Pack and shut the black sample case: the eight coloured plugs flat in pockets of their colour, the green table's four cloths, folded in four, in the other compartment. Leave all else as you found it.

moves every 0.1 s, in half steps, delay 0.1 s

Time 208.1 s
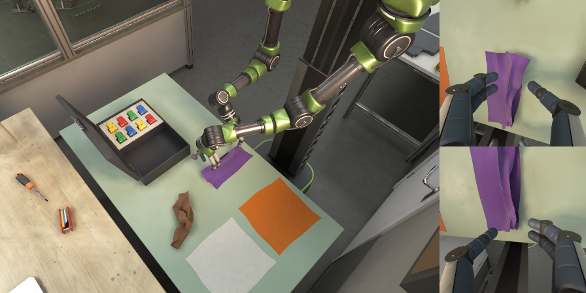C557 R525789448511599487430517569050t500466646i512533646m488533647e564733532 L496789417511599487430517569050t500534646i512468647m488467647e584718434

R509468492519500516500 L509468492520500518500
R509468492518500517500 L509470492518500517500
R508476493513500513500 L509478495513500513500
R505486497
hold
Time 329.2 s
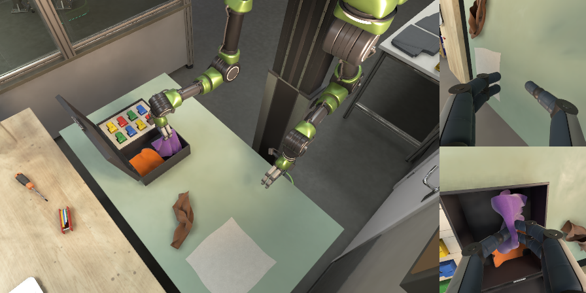C557 R445778446515597483566477428001t500491644i512510645m488509645e513720499 L560778388451574455555567550040t500529645i512472647m488472647e633703466

R522460478490500492500
R519464481493500492500
R516470483494500494500
R512478488495500496500
hold
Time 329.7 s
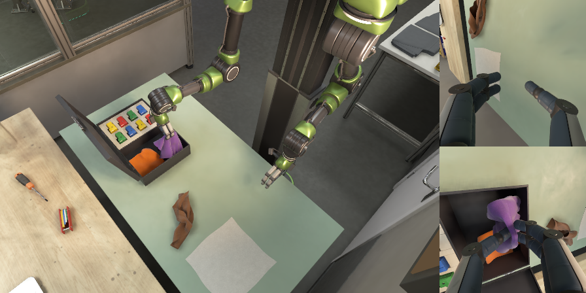C557 R448771441520596478564470429001t500491644i512510645m488509645e513720498 L560778388451574455555567550040t500529645i512472647m488472647e633703466

hold
hold
hold
hold
hold
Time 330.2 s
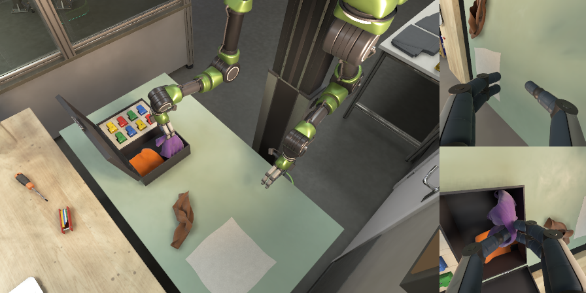C557 R449770441521595477564469430001t500491644i512510645m488509645e513720498 L560778388451574455555567550040t500529645i512472647m488472647e633703466

hold
hold
hold
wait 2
R503488498498500497500
R507474496495500496500
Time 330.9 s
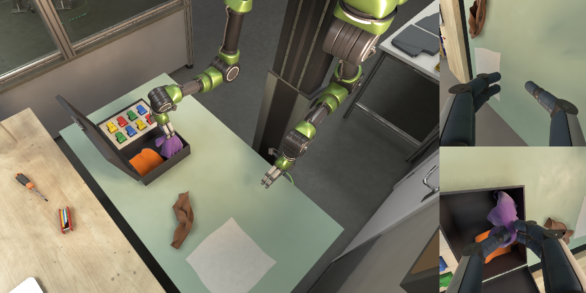C557 R449770441521595477564469430001t500491644i512510645m488509645e513720498 L560778388451574455555567550040t500529645i512472647m488472647e633703466

R512458488490500492500
R518450480488500488500
R528448469485500486500
R535454460485500486500
R542464454487500487500
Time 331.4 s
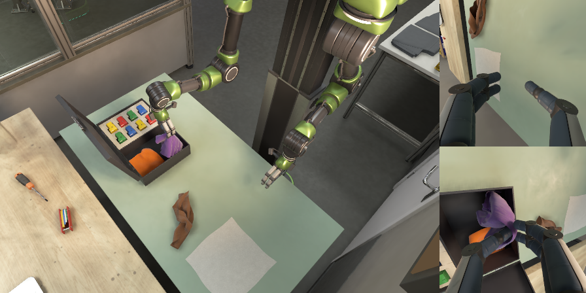C557 R452761437527592470562460432001t500491644i512510645m488509645e511720497 L560778388451574455555567550040t500529645i512472647m488472647e633703466

R544474450489500490500t500499500
R547484446490500492500
R549490445491500494500t500501502i500498502m500498502
R549498445t500501502
R550508447499500498500t500502501i500497501m500497501
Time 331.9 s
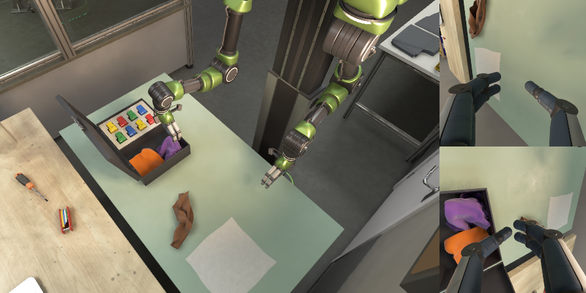C557 R460757427532588464559452435002t500490644i512509646m488509646e511720495 L560778388451574455555567550040t500529645i512472647m488472647e633703466

R549520449503500501500m500498500
R543530455504500502500t500503499i500497499m500496499
R529526471t500504499i500497499m500496499
Rt500503499m500497499
Rt500502499i500498499m500498499
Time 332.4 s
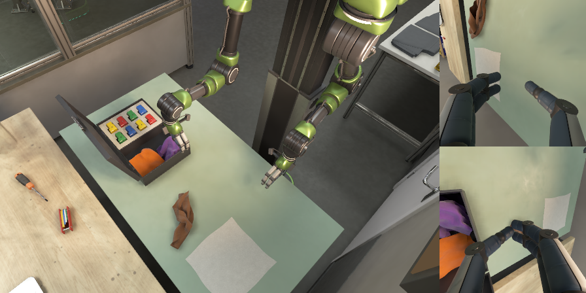C557 R469761417532588465559453435000t500494645i512506646m488505646e512720493 L560778388451574455555567550040t500529645i512472647m488472647e633703466

R503500501
hold
R501500502
R492502510502500503500t500498500i500502500m500502500
R478506522506500506500t500488501i500512501m500512501
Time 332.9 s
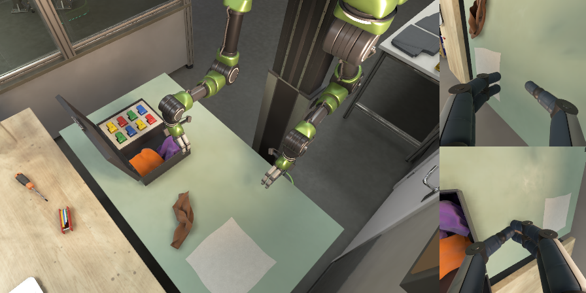C557 R470762416532588465559453435000t500494644i512505646m488504646e512720493 L560778388451574455555567550040t500529645i512472647m488472647e633703466

R461512540511500510500t500479501i500521501m500519500
R444520557515500514500t500480501i500520501m500521500
R432528569520500518500
R425532573522500522500
R425536573525500522500
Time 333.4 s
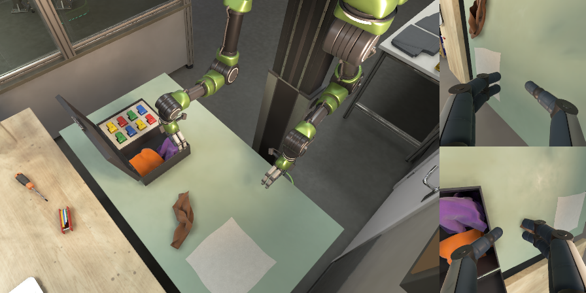C557 R461765424526592472562462432035t500473646i512525647m488525646e512720494 L560778388450574455555567550040t500529645i512472647m488472647e633703466

R427538572526500524500
R427542572527500526500
R429544568528500527500
R437542562527500526500
R450536549522500522500
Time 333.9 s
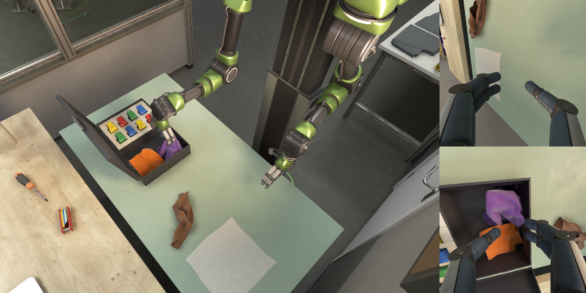C557 R446773439510599489566485427040t500471646i512528647m488528646e511720495 L560778388451574455555567550040t500529645i512472647m488472647e633703466

R469524533517498516500
R483514518
hold
hold
hold
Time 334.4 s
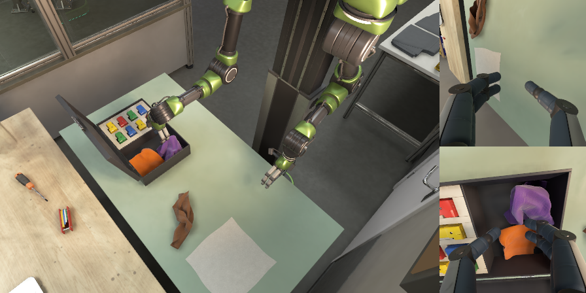C557 R438778446500600500568500426040t500471646i512528647m488528646e510720495 L560778388451574455555567550040t500529645i512472647m488472647e633703466

R503506493t500502500i500497500m500499500
R502518485t500505500i500494500m500495500
R502534476t500505500
R500546469t500505500i500495500m500495500
R501556471t500504500m500495500
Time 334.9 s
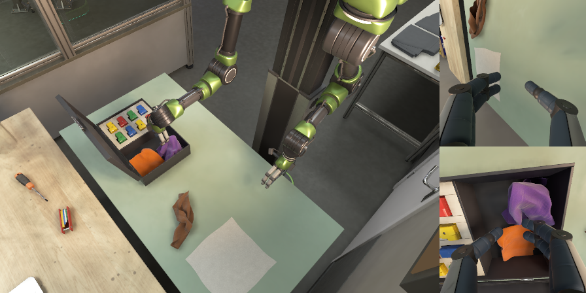C557 R438782444500600501568500427031t500476646i512523647m488524646e510720493 L560778388451574455555567550040t500529645i512472647m488472647e633703466

R501562478t500503499i500497499m500498500
R503556489t500502500i500499500m500498500
R503546493
R503528498
hold
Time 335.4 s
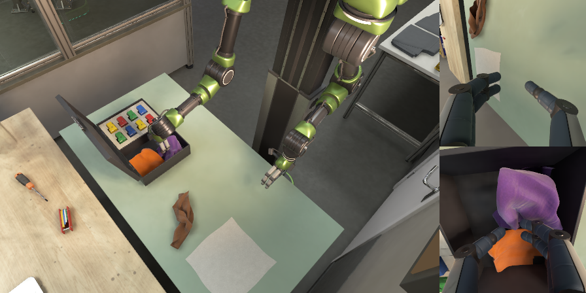C557 R438793440500600501568500426024t500479646i512520647m488520646e507719489 L560778388451574455555567550040t500529645i512472647m488472647e633703466

hold
hold
R501508506t500498500i500502500m500502500
R502518508
R502526508t500498500
R503528505
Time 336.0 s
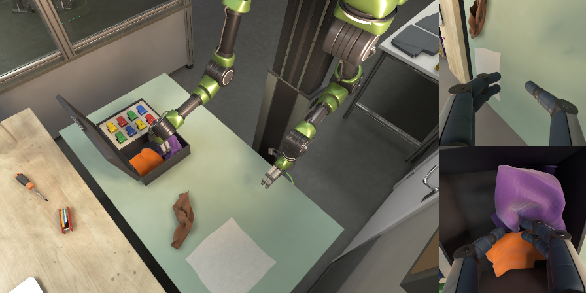C557 R439796441500600500568500426027t500478646i512522647m488522646e506718489 L560778388451574455555567550040t500529645i512472647m488472647e633703466

R501524502
R501520502
hold
hold
hold
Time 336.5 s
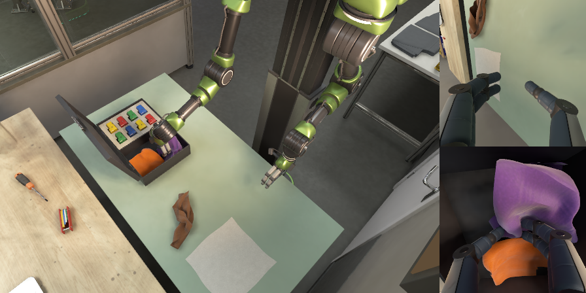C557 R439800441500600500568500426028t500477646i512522647m488522646e506718488 L560778388451574455555567550040t500529645i512472647m488472647e633703466

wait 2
Rt500503500i500497500m500498500
Rt500503499i500498499m500499500
Rt500506498i500495498m500496499
Rt500506498i500495498m500496499
Rt500504499i500496499
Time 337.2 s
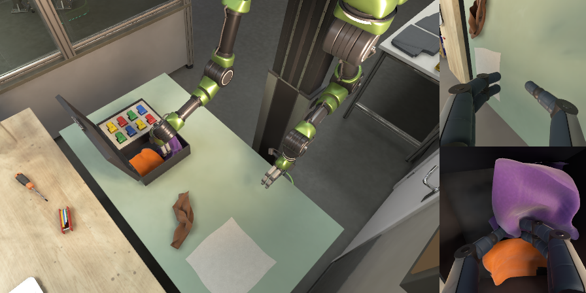C557 R439800441500600500568500426021t500482644i512519646m488520646e506718488 L560778388451574455555567550040t500529645i512472647m488472647e633703466

hold
Rt500501500i500498500m500498500
Rt500501500
Rt500502500
Ri500499500m500498500
Ri500499500
Rt500501500i500498500
Rt500501500m500499500
Rt500502500m500499500
Ri500499500m500498500
Ri500499500
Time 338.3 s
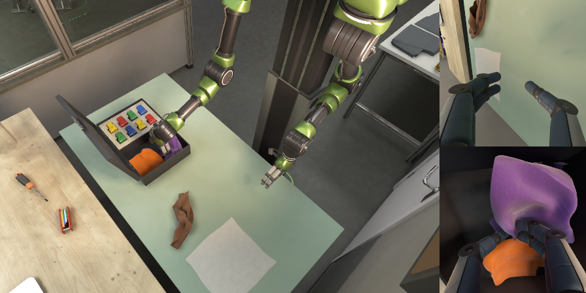C557 R439800441500600500568500426009t500488644i512513645m488514645e506718488 L560778388451574455555567550040t500529645i512472647m488472647e633703466

Rt500501500i500498500
Rt500501500m500499500
Ri500498500m500499500
Rt500502500
Rm500498500
Ri500499500
Rt500501500i500498500
Rt500501500m500499500
Rm500499500
Rt500502500i500499500m500498500
Ri500499500
R501492502i500498500
R502480503t500501500m500498500
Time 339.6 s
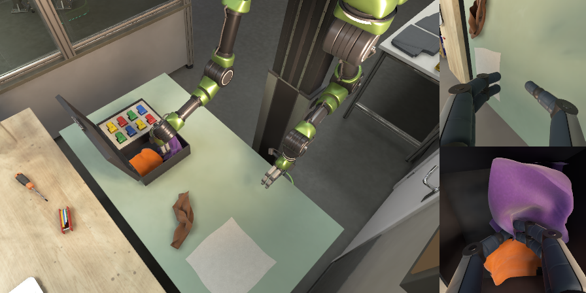C557 R439800441500600500568500426000t500492644i512508645m488509646e506718489 L560778388451574455555567550040t500529645i512472647m488472647e633703466

R505464504t500502500i500498500
R509444506498502501500
R511428507497502502500t500502499i500498499m500498499
R515420510494500501500t500502499i500497499
R517416509490500503500
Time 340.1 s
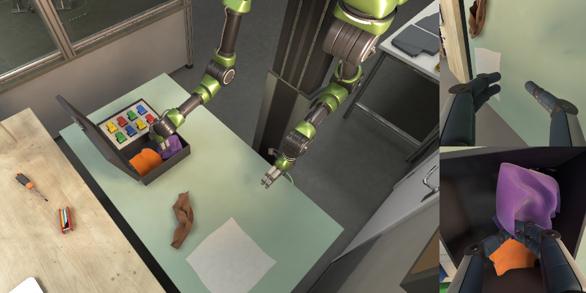C557 R439793442500600500567500426000t500493644i512507645m488508646e508719491 L560778388451574455555567550040t500529645i512472647m488472647e633703466

R521418508490500503500
R523416507490500506500m500499500
R525418503486500508500
R526418501484500508500
R527420495480500510500
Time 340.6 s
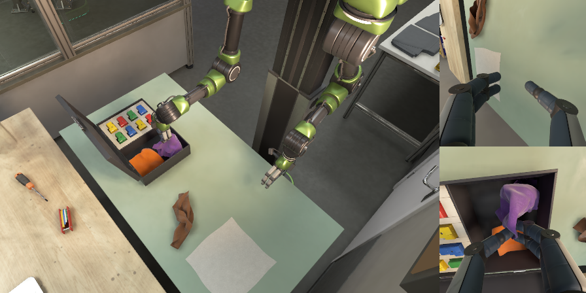C557 R443776443496600493567497426000t500494644i512507645m488507645e515721498 L560778388451574455555567550040t500529645i512472647m488472647e633703466

R531422493480500510500
R536424490478500511500
R540426485478500511500
R544428483477500509500
R546432479477500509500
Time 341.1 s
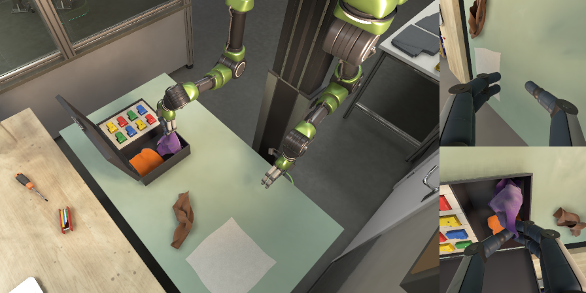C557 R450758440488597477568491427000t500494644i512507645m488507645e522721506 L560778388451574455555567550040t500529645i512472647m488472647e633703466

R550436474477500509500
R553442472479500508500
R556446469480498505500
R559452467480498505500
R563456464480498505500
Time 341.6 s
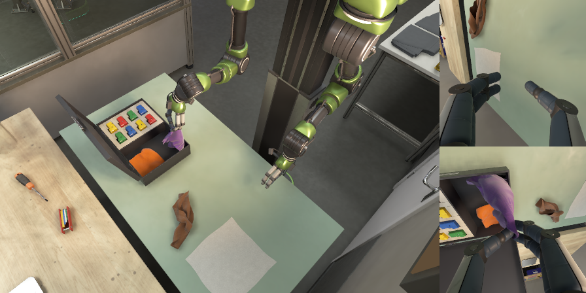C557 R459747435483592464569485429000t500494644i512507645m488507645e525721511 L560778388451574455555567550040t500529645i512472647m488472647e633703466

R564458463480500505500
R566462462480500505500
R565466461480498502500
R567470460480498502500
R568474459481498500500
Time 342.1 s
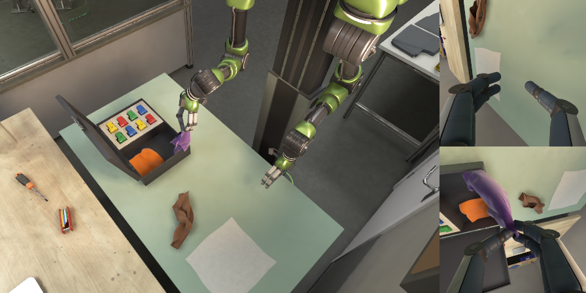C557 R472738427479585452570478432000t500494644i512507645m488507645e525720515 L560778388451574455555567550040t500529645i512472647m488472647e633703466

R568476459481498500500
R570480458483498499500
R569482456484498500500
R566484458484498500500
R555488464487498501500
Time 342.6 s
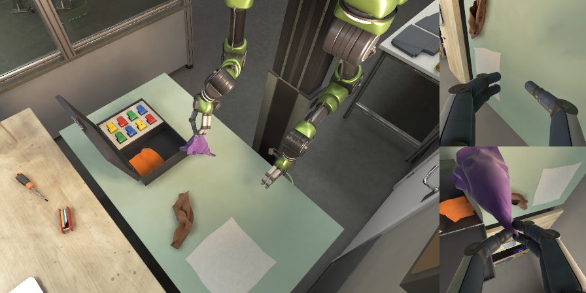C557 R486734418479578442571471436000t500494644i512507645m488507645e523720516 L560778388451574455555567550040t500529645i512472647m488472647e633703466

R543492474490498499500
hold
hold
hold
R500500500
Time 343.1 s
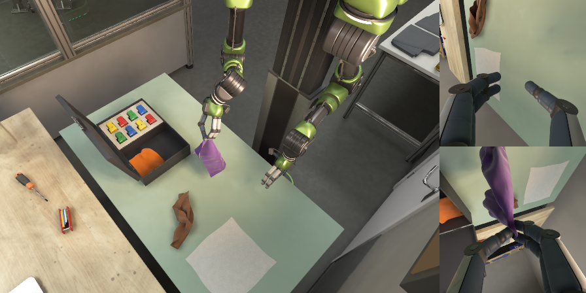C557 R494732413480575437571467438000t500494644i512507645m488507645e522721515 L560778388450574455555567550040t500529645i512472647m488472647e633703466

hold
hold
hold
hold
R500500500
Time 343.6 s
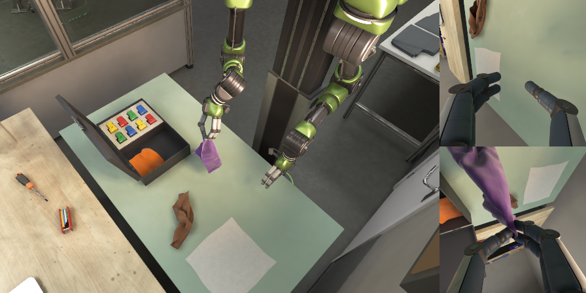C557 R494732412480575436571466438000t500494644i512507645m488507645e522721515 L560778388450574455555567550040t500529645i512472647m488472647e633703466

hold
hold
hold
hold
hold
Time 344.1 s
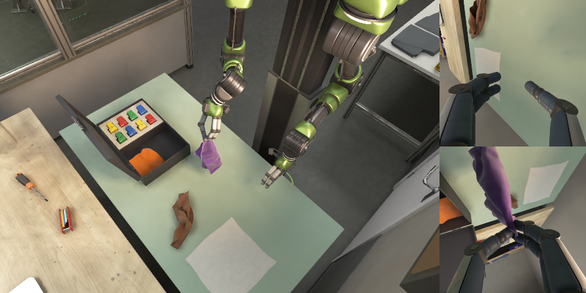C557 R494732412480575436571466438000t500494644i512507645m488507645e522721515 L560778388450574455555567550040t500529645i512472647m488472647e633703466

hold
hold
hold
hold
hold
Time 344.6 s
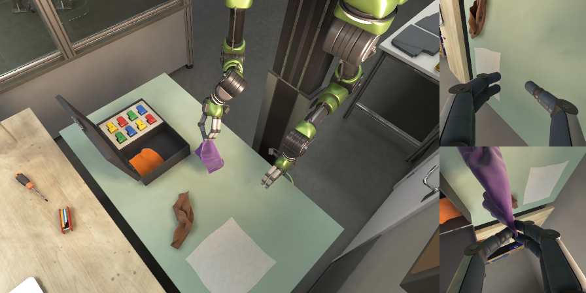C557 R494732412480575436571466438000t500494644i512507645m488507645e522721515 L560778388450574455555567550040t500529645i512472647m488472647e633703466

hold
hold
hold
hold
hold
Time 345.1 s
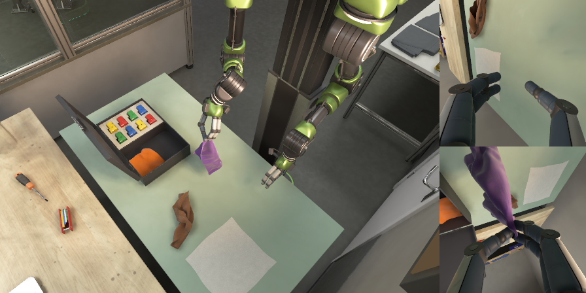C557 R494732412480575436571466438000t500494644i512507645m488507645e522721515 L560778388450574455555567550040t500529645i512472647m488472647e633703466

hold
hold
hold
hold
hold
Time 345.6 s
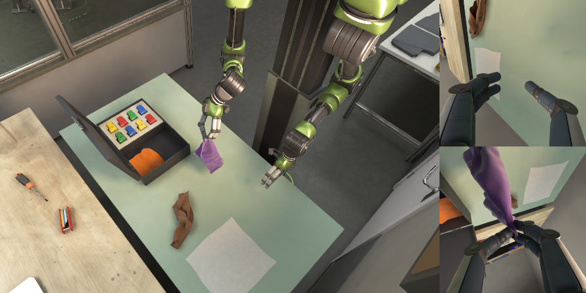C557 R494732412480575436571466438000t500494644i512507645m488507645e522721515 L560778388450574455555567550040t500529645i512472647m488472647e633703466

hold
hold
hold
hold
hold
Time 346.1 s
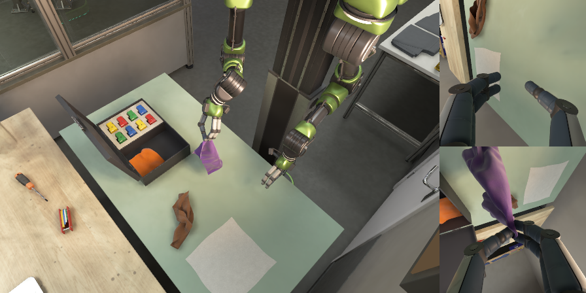C557 R494732412480575436571466438000t500494644i512507645m488507645e522721515 L560778388450574455555567550040t500529645i512472647m488472647e633703466

hold
hold
hold
hold
hold
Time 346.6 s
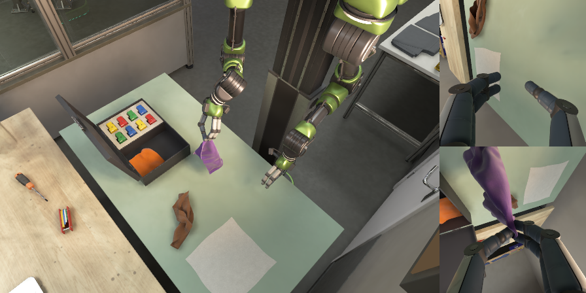C557 R494732412480575436571466438000t500494644i512507645m488507645e522721515 L560778388450574455555567550040t500529645i512472647m488472647e633703466

hold
hold
hold
hold
hold
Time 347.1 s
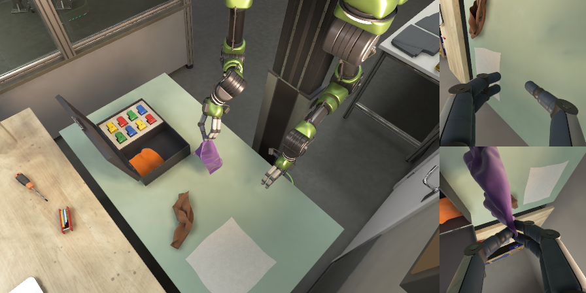C557 R494732412480575436571466438000t500494644i512507645m488507645e522721515 L560778388450574455555567550040t500529645i512472647m488472647e633703466

hold
hold
hold
hold
hold
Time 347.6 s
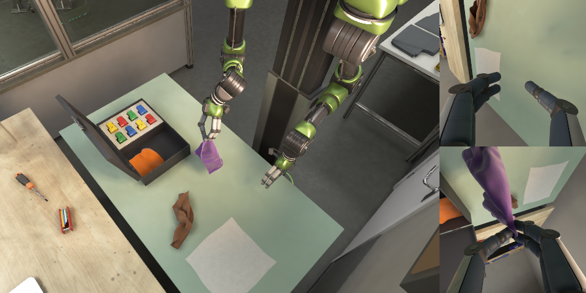C557 R494732412480575436571466438000t500494644i512507645m488507645e522721515 L560778388450574455555567550040t500529645i512472647m488472647e633703466

hold
hold
hold
B496501500
B486505500
B471510500
